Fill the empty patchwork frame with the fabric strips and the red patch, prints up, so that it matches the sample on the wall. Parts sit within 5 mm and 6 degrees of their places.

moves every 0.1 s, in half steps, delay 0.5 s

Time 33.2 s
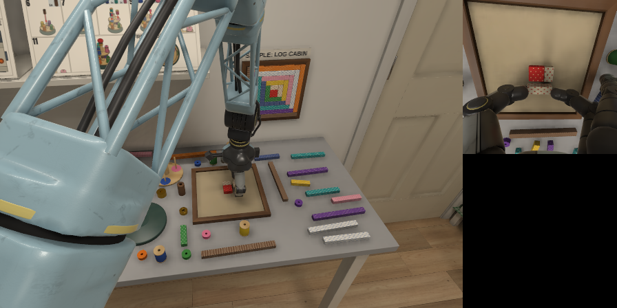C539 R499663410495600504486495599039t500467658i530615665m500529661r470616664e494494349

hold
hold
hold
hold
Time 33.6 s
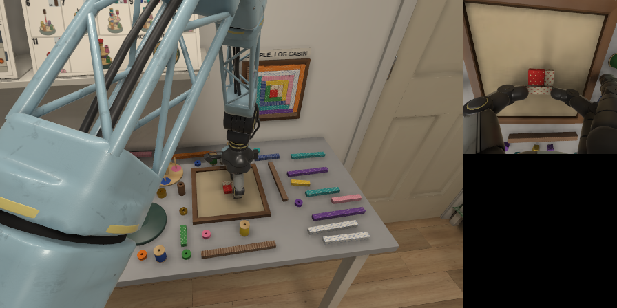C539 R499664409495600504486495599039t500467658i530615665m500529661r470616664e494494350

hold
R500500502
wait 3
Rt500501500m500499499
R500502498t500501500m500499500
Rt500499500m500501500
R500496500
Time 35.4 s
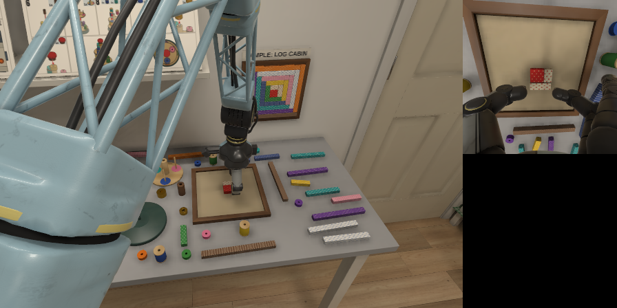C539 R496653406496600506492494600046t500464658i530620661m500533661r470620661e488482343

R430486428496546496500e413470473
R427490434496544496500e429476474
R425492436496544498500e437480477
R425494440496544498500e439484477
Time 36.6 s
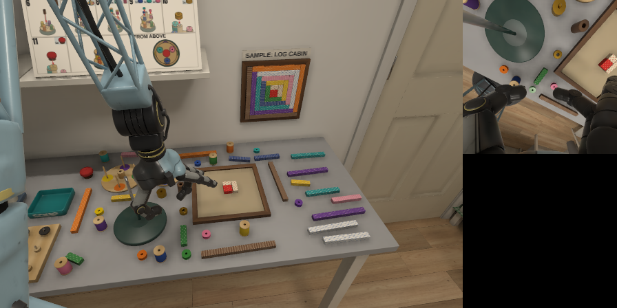C539 R449637361508600499583494555047t500464658i530623658m500534661r470624657e440459323

R386518468496552500500e426520492
R387526474494552500500e432528498
R389536478494550502500e436536507
R403552481496544504500
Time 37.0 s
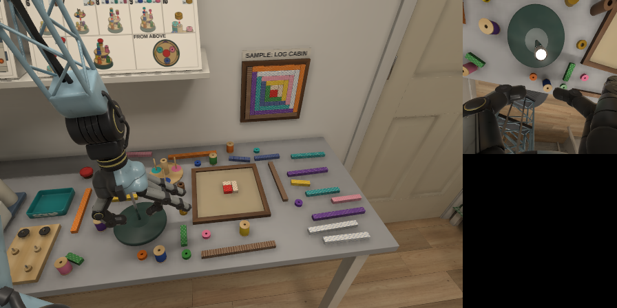C539 R431638353507600493596495526047t500464658i530623658m500534661r470624657e424460319

R421566484498536504500
R451564489498522502500
R478554495498510502500
R494532498
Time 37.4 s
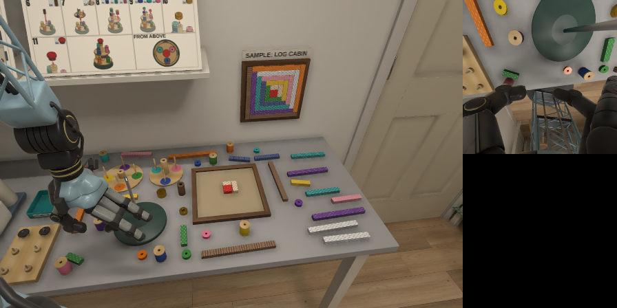C539 R406643346505599488599493487047t500464658i530623658m500534661r470624657e407466318

hold
hold
hold
R504512500
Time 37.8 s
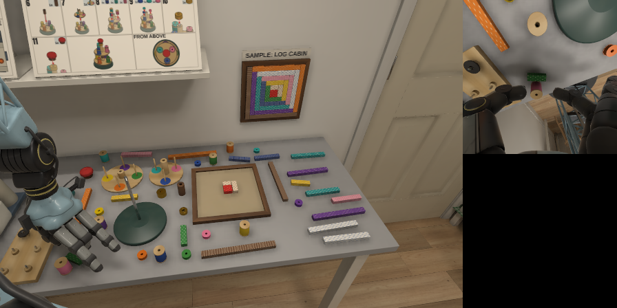C539 R392656343502599485593493465047t500464658i530623658m500534661r470624657e398477325

R506526500502498502500
R506530500
R504526500
R500518500
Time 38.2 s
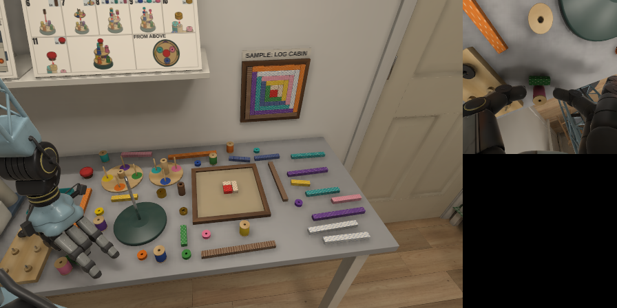C539 R391659343501599484593494464047t500464658i530623658m500534661r470624657e398478326

R500512500
hold
hold
hold
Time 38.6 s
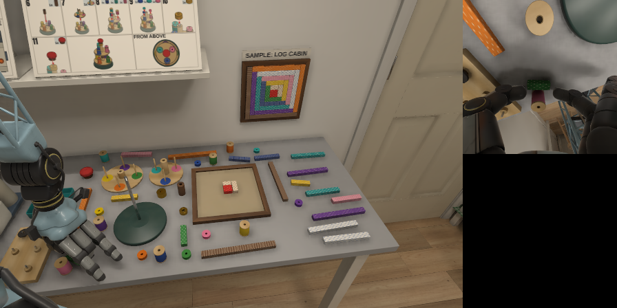C539 R392664343500599485594495465047t500464658i530623658m500534661r470624657e399482332

Rt500502500m500498500
Rt500504500m500496500
hold
Rt500503500m500494500
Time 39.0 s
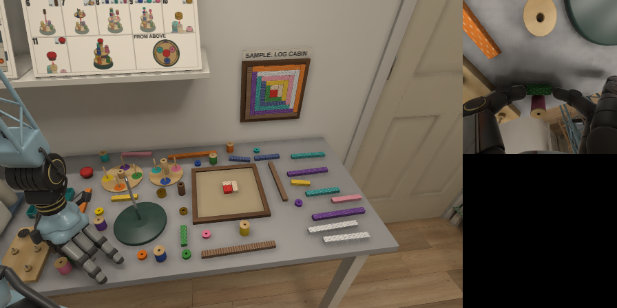C539 R392666343500599485594495465047t500464658i530623658m500534661r470624657e399483333

Rm500498500
Rt500503499i500501499m500496498r500499501
Rt500504498i500498502m500495497r500496504
Ri500496503m500495498r500495505
Rt500504499i500496503m500494498r500492506
Ri500496503m500493498r500493505
Rt500505498i500498501m500492497r500494505
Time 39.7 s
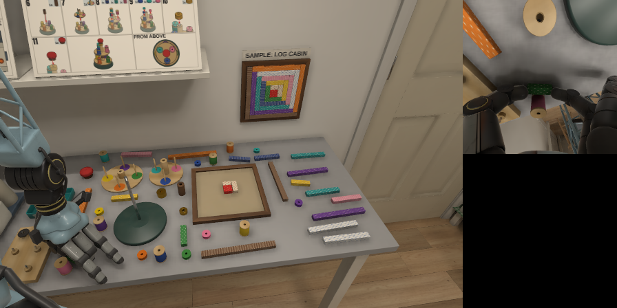C539 R392666343500599485594495465039t500467658i530623659m500530661r470624657e399483333

Ri500499500r500492505
Rt500506498i500500499m500491497r500492505
R504490500i500501499r500494504
R510470501498500498500t500504499i500501499m500493498r500492505
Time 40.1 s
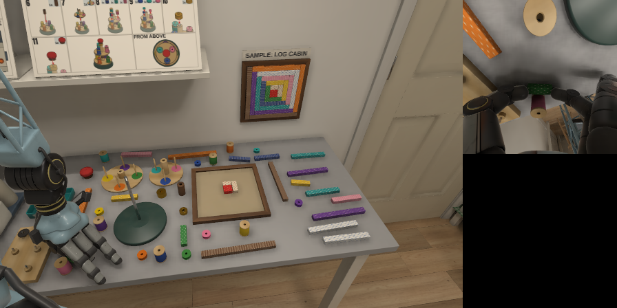C539 R392666343500599485594495465039t500468658i530613667m500530660r470615664e399483333

R534456494498496498500m500494498r500492505
R567452484500494500500t500503499i500505497m500495498r500496502
R599458477500492500500i500508495m500496499r500500499
R616468474500490500500i500509494r500504497
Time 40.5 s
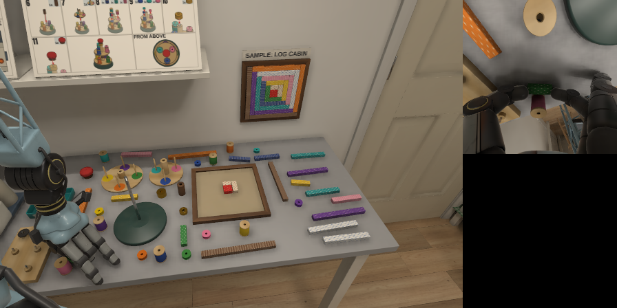C539 R392665343500599485594495465039t500468658i530607671m500530660r470608670e399483332

R622478475500488500500t500502499i500507495m500497499r500506496
R625484481500486500500i500505496r500507496
R627488491498486500500i500504497r500506497
R626490503498488498500i500503497r500505497
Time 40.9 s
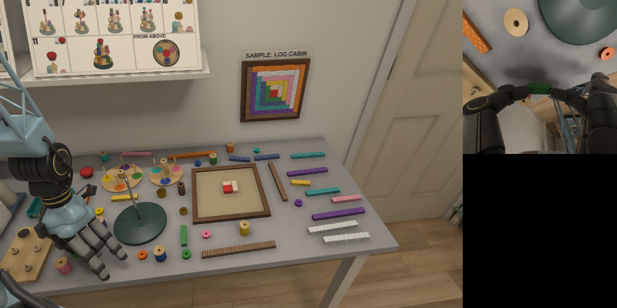C539 R406655340501599485595495469039t500468658i530608670m500530660r470601673e409473328

R625492517500486498500i500504497r500504498
R623494531500486498500r500503498e581498514
R616498546500486498500i500504496
R609500562500486498500
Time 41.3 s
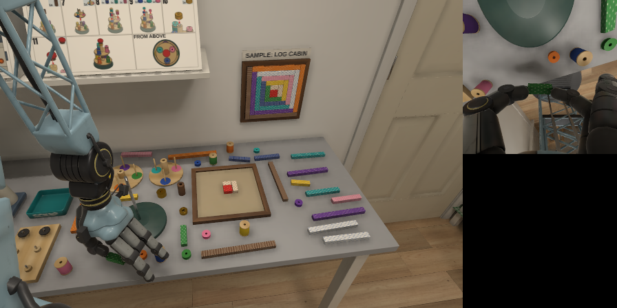C539 R436651336501599485598496480039t500468658i530614666m500530661r470610668e429468332

R598500575500486498500i500502498r500502499
R589500589500486498500
R579502600500486498500
R570506606500486498500r500504497
